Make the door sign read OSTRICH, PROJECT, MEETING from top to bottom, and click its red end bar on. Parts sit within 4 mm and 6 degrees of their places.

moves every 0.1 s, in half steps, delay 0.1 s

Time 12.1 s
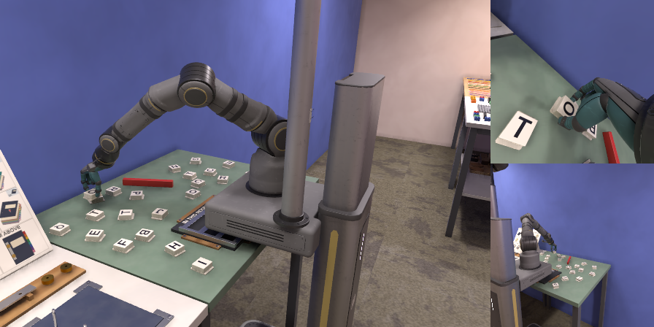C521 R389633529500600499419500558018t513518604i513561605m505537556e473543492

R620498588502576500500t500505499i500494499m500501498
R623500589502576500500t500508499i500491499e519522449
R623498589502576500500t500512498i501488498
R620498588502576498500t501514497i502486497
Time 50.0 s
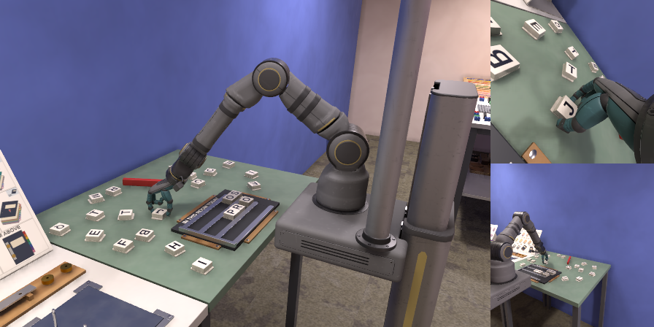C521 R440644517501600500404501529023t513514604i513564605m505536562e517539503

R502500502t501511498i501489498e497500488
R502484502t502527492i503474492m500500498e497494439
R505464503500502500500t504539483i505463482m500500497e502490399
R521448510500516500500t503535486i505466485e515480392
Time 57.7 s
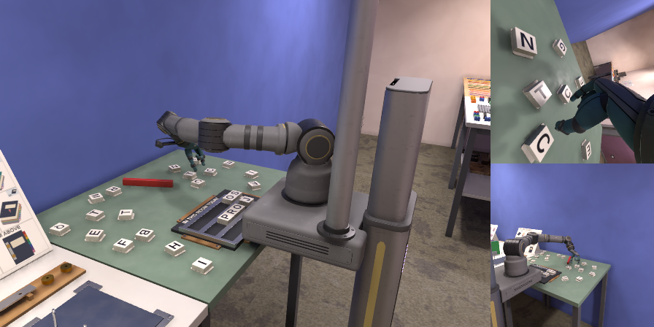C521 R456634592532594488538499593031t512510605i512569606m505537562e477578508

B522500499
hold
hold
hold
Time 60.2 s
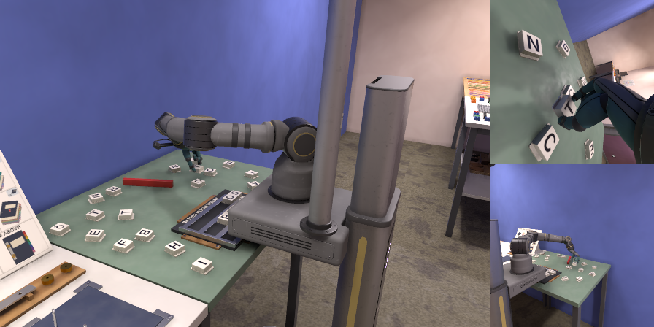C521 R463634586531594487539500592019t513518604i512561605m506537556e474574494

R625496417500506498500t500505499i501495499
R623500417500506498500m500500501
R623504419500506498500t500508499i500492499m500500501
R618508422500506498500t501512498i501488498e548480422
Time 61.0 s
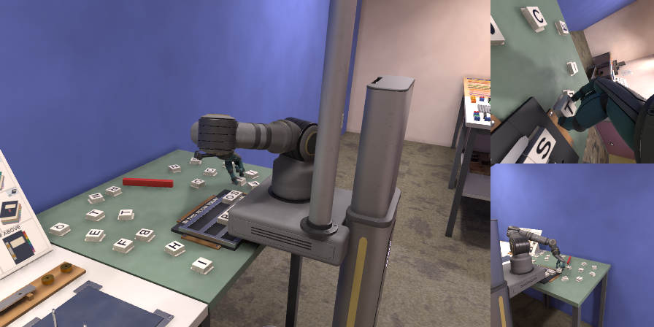C521 R500636561530594486544500590019t513518604i513561605m506538554e487567469

R504502499t501507499i501493498m500500499
Rt501505499i501494499m500499500
Ri500495499m500499501
Rt500509499i501492499
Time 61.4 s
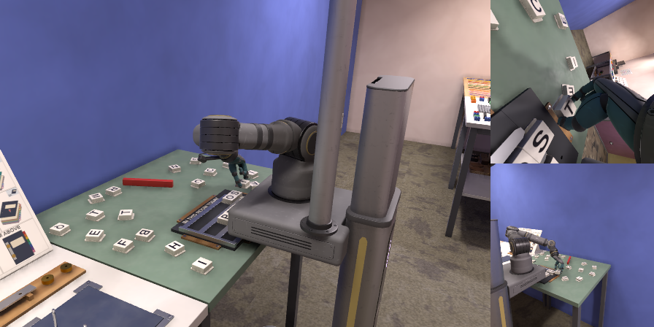C521 R501636561531594485544500590020t513517604i513561605m506537553e487568469

Rt500513498i501487498
Ri502487497m500501499
R498500502t501511498i502488498
Rt501508498i501491498
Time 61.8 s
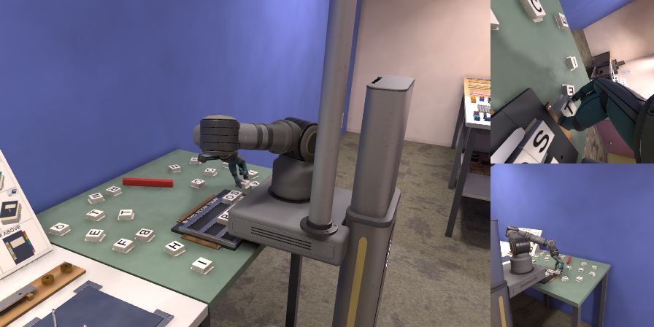C521 R501636561531594485544500590019t513518605i512561606m506537554e487568469

Rt500506499i500494499
Rt500505499i500495499m500499501
Rt500505499i500496499m500499502
Rm500499503
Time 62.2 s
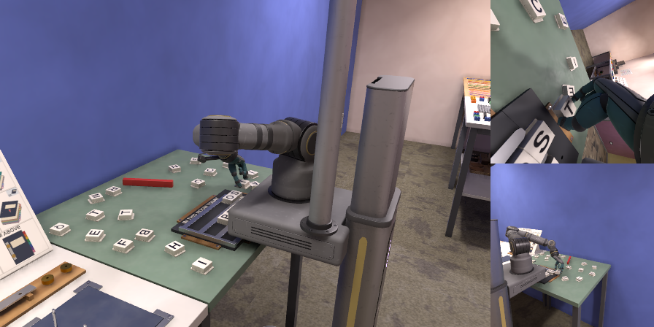C521 R501636561531594485544500590020t513517604i512561605m506537554e487568469

R500508502500502500500t501507499i501494499
R502522502t501510498i502490498m500501500
R501530496498502500500t501515497i502485497
R497526486t501515497m500500498
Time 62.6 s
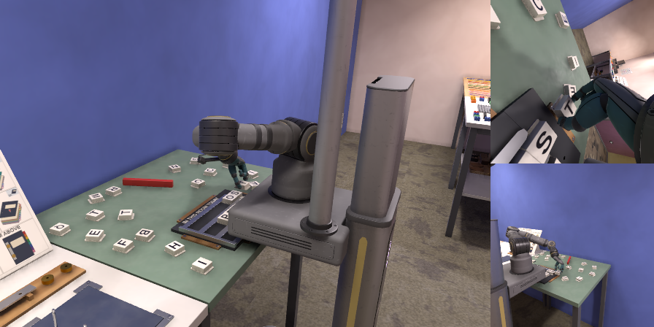C521 R501639561531594485544500590019t513517604i513561605m505538555e486569469

R490518476t500508499i500493499m500500499
R485510471t500499500i500501500m500499501
R485506471i500501500
R486502476t500498500i500502500m500500501
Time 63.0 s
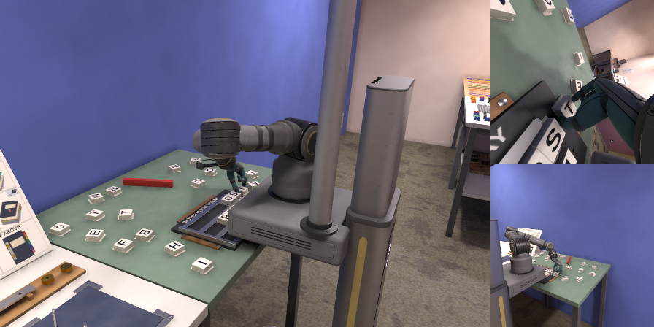C521 R499642556531594484545500590021t513516604i512563605m506537556e489569466

R486500476t500498500i500502500
R485498471t500497500i500503500
R481498461t500494500i500505500m500500503
R478498458m500499504
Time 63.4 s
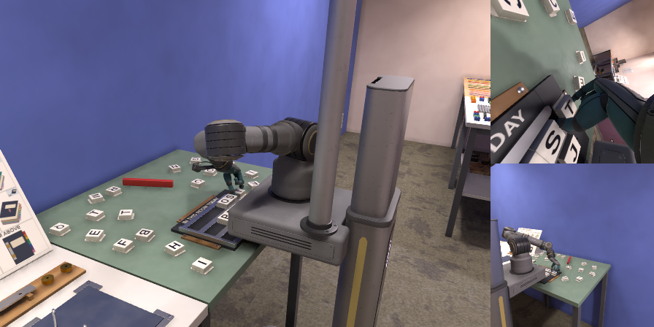C521 R497642552530594484545500590024t513514604i512565605m505537556e491569464

R476500456m500500505
R476500456
R481500463m500500503e524506480
hold
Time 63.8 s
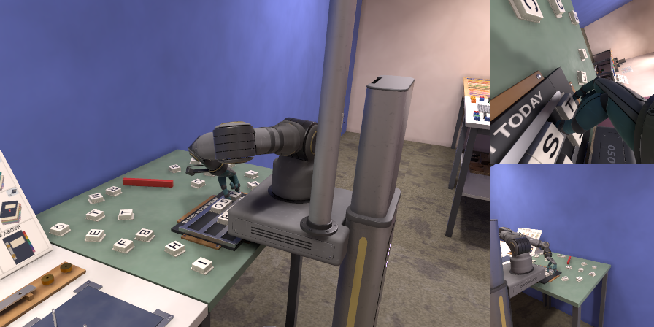C521 R493642544530594485545500590030t512510604i512569605m505537561e496569459

R496500493
hold
hold
hold
R500480502
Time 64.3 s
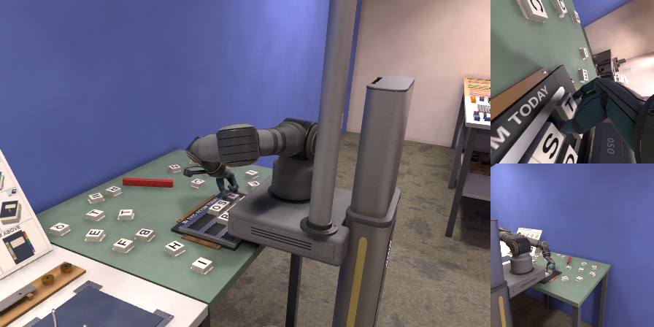C521 R492642542531594484545500589030t513510604i512569605m505536562e498569457

R497462503500498500500
R477454505500486500500
R450462507500470500500
R408478512500444500500
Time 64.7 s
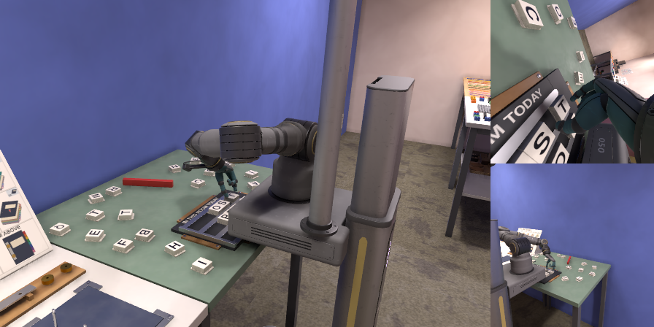C521 R489635542531594486539501592030t513510604i512569605m505536562e500567456

R378490515500424500500e502494500
R356498516500408500500
R352500515500400500500
R361500513500394502500
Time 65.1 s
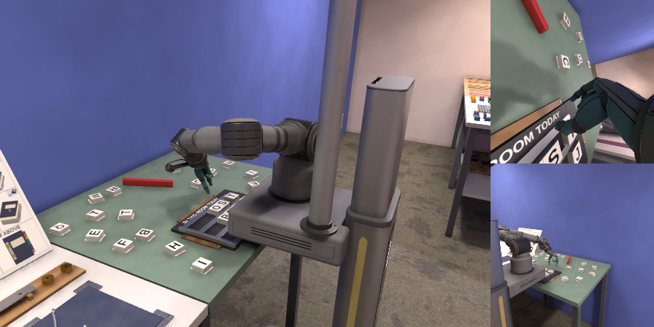C521 R468634545535594502491501600030t513510604i512569605m505536562e499565457

R376500514500390502500
R390502512498388502500
R399502515498390502500
R413502513498394502500
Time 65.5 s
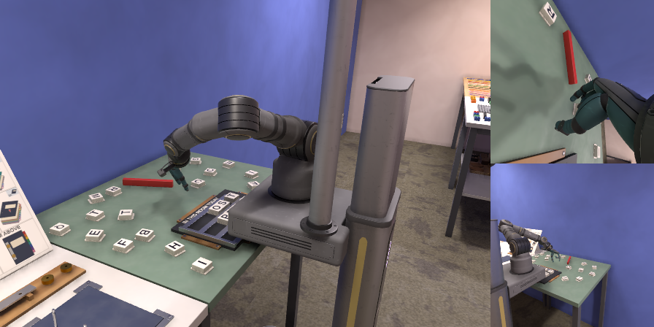C521 R450635547529594520440502580030t513510604i512569605m505536562e498555462

R427500512500400502500
R432496509501408504500
R432492507499414504500
R430490506499418504500
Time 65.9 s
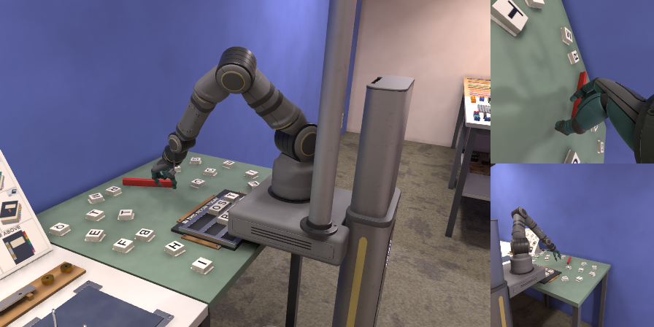C521 R435636549512594533404502529030t513510604i512569605m505536562e496531498

R426490506497420505500
R422492507497420505500
R418496508497422503500
R414498511497418503500
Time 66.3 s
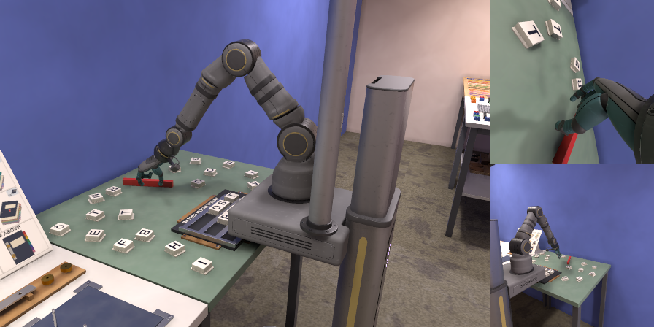C521 R422635550496594534401502483030t513510604i512569605m505536562e499531527

R408496512498416502500
R402492520497412505500
R397494525497412505500
R400504529497412505500
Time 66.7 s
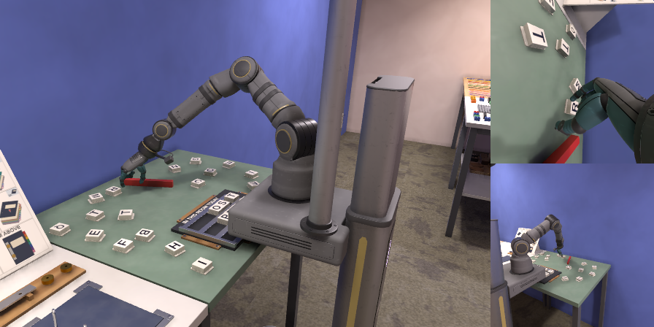C521 R405635551480594528422502437030t513510604i512569605m505536562e503553556

R417520525497424503500
R440532516497442503500
R467528507498464502500
hold
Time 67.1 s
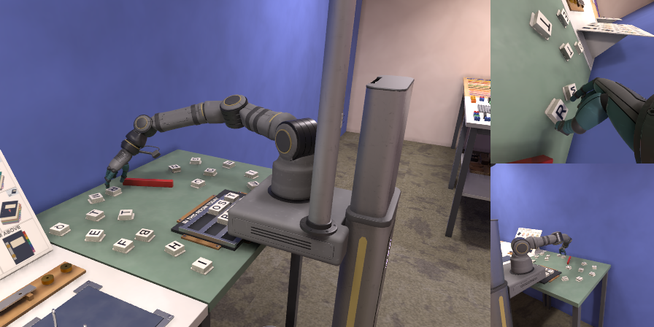C521 R393639554471594516451500413030t513510604i512569605m505536562e492578555

hold
hold
hold
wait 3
R502498500
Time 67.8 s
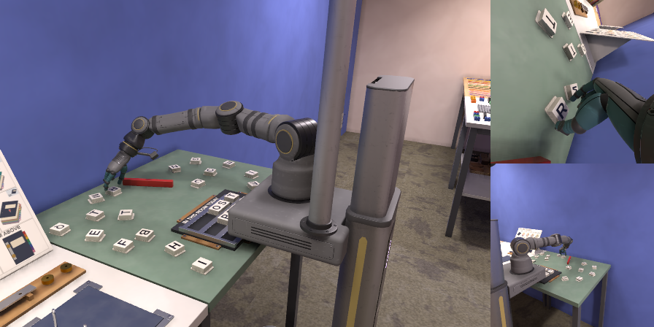C521 R393640554470594516453500412030t513510604i512569605m505536562e491579554

hold
hold
hold
R500510502
R501522504t500503500i500497500
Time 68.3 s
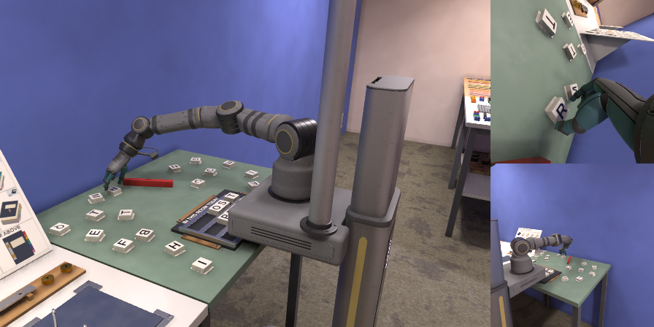C521 R393639554470594516453500412030t513510604i512569605m505536562e492579554

R501526504t500505500i500495500
R500522502500498500500t500505500
R500514500t500505500i500495500
R500510500t500504500i500496500
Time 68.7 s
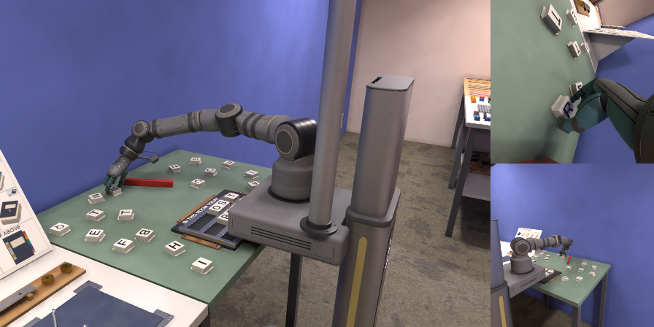C521 R393643555470594516453500412024t513514604i512564605m505536562e491581554

Ri500496500
R500498500t501516497i502484496m500500498
R500480500t502528491i504472490m500500497
R502460502500504500500t503529490i504472489
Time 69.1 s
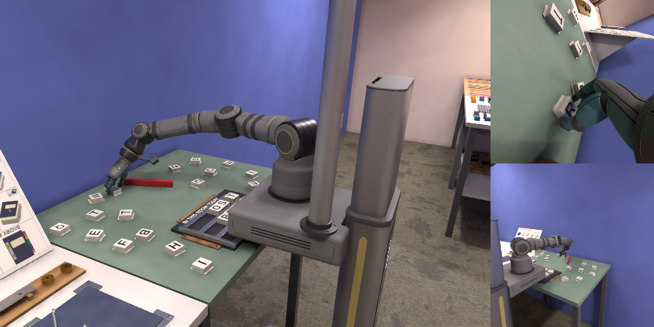C521 R393644555470594516454500411019t513517604i513560605m506536561e490582553

R519450502500518500500t502523493i504478493m500500497
R541452501500536500500t502518496i503482495m500500497
R571460496500560500500t501513497i500486496
R593468494498578500500t501509498i499490498m500500497
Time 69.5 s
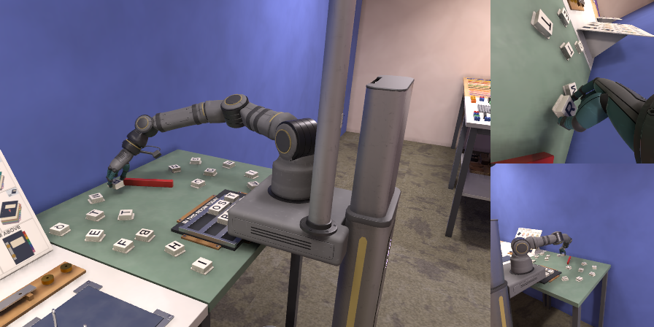C521 R398636555473594522439501421018t513517604i514560605m506536557e499569560

R607482492498586498500t501506499i499493499
R611496493498588498500t501504499i500495499m500500497
R608502496498588498500i501496499m500501498
R598498500498586500500i501495499m500501499
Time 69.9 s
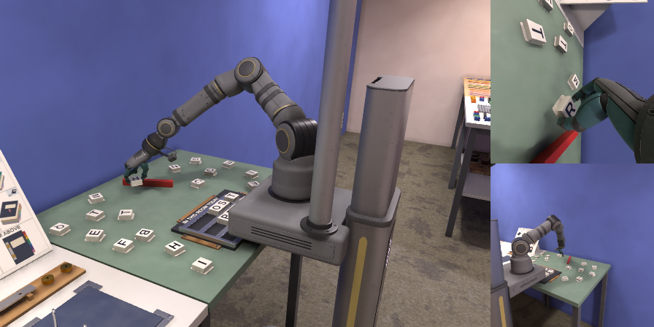C521 R414634554485594531411501454020t513516604i512561605m506537555e506546553

R591492504500584500500t501508499i501492499
R585490505500582500500t501515497i501486497e474450328
R576492508502582500500t502522495i503479494e475478335
R568496509502584500500t502520495i503480494e472504338
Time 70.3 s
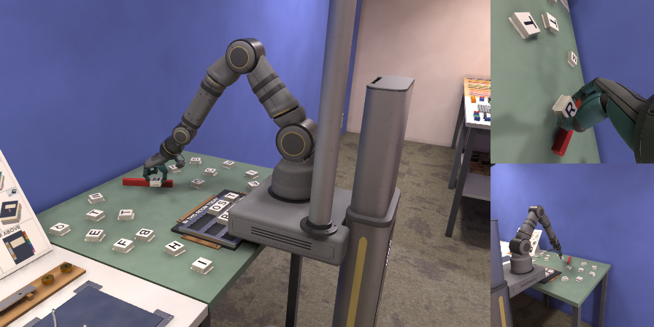C521 R432634555503594533400500508019t513517604i513560605m506537554e500527518

R562500511503588497500t501518496i502482495m500500499
R564500510503594497500t501515497i501484496
R568496509503598497500t501513497i501487497
R577492507504604499500t500511498i501489498
